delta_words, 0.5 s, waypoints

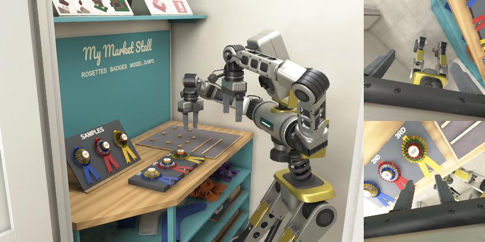R 39 493 1637, 0 100 0, 80 0 59, 41. L 177 342 1289, 0 100 0, -24 0 97, 110. Base. Camera 1533, 0 27 96, 100 0 0

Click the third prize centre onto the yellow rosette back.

done
